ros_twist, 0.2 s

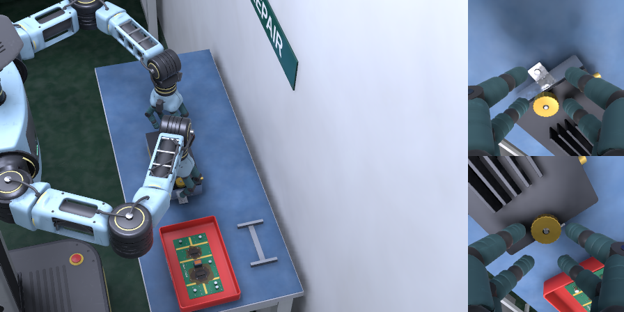R 456 -123 865, 0 0 -100, 83 -56 0, 37, tips 18 -27 131, 19 26 131, -19 20 129, -19 -20 130. L 476 104 866, 0 0 -100, 80 -60 0, 35, tips 19 26 131, 19 -25 131, -19 -26 132, -19 26 131. Base. Camera 254 -1244 2349, 19 61 -77, 96 -26 3

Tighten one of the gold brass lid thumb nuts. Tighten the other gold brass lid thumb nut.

right_twist: {linear: {x: 0.042, y: -0.002, z: 0.000}, angular: {x: 0.00, y: 0.00, z: 2.20}}
right_gripper: {position: 0.035}
right_thumb: {thumb_x: 0.000, thumb_y: 0.000, thumb_z: 0.000}
right_index: {index_x: 0.000, index_y: 0.000, index_z: 0.000}
right_middle: {middle_x: 0.000, middle_y: 0.000, middle_z: 0.000}
right_ring: {ring_x: 0.000, ring_y: -0.005, ring_z: 0.003}
left_twist: {linear: {x: -0.035, y: 0.006, z: -0.003}, angular: {x: 0.00, y: -0.01, z: 2.19}}
left_gripper: {position: 0.035}
left_thumb: {thumb_x: 0.000, thumb_y: 0.000, thumb_z: 0.000}
left_index: {index_x: 0.000, index_y: 0.000, index_z: 0.000}
left_middle: {middle_x: 0.000, middle_y: 0.001, middle_z: -0.005}
left_ring: {ring_x: 0.000, ring_y: 0.000, ring_z: 0.000}
cmd_vel: {linear: {x: 0.000, y: 0.000}, angular: {z: 0.00}}
